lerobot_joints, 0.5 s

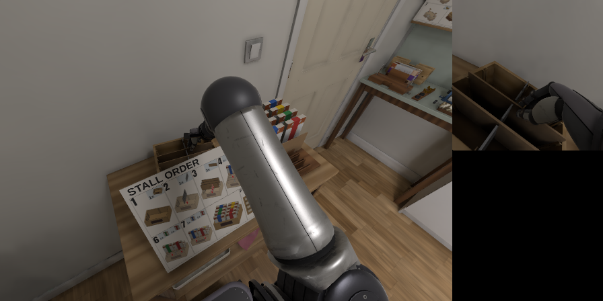R joints 124 -2 -13 86 93 -27 -69, 613 -151 112, -1 40 -92, 99 -12 -6, 0, tips 13 32 105, 20 45 106, 5 45 106, -8 36 47. Torso joints 819. Base. Head -29 49. Camera 120 -39 649, 58 -32 -75, -48 -88 0
{"j1.pos": 123.6, "j2.pos": -2.2, "j3.pos": -13.4, "j4.pos": 86.4, "j5.pos": 92.6, "j6.pos": -27.5, "j7.pos": -69.3, "grip.pos": 0, "thumb_x.pos": 12.9, "thumb_y.pos": 32.5, "thumb_z.pos": 105.2, "index_x.pos": 20.3, "index_y.pos": 45.0, "index_z.pos": 105.5, "middle_x.pos": 5.1, "middle_y.pos": 45.3, "middle_z.pos": 105.6, "ring_x.pos": -8.3, "ring_y.pos": 35.8, "ring_z.pos": 47.1, "t1.pos": 818.8, "forward.pos": 0.0, "left.pos": 0.0, "turn_left.pos": 0.0, "pan.pos": -28.6, "tilt.pos": 48.7}

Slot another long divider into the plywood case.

{"j1.pos": 123.6, "j2.pos": -2.2, "j3.pos": -13.4, "j4.pos": 86.4, "j5.pos": 92.5, "j6.pos": -27.5, "j7.pos": -69.3, "grip.pos": 18, "thumb_x.pos": 12.8, "thumb_y.pos": 25.2, "thumb_z.pos": 105.2, "index_x.pos": 20.2, "index_y.pos": 52.6, "index_z.pos": 105.5, "middle_x.pos": 5.1, "middle_y.pos": 53.0, "middle_z.pos": 105.6, "ring_x.pos": -8.3, "ring_y.pos": 34.8, "ring_z.pos": 51.1, "t1.pos": 818.8, "forward.pos": -0.1, "left.pos": -0.1, "turn_left.pos": 0.0, "pan.pos": -28.6, "tilt.pos": 48.7}
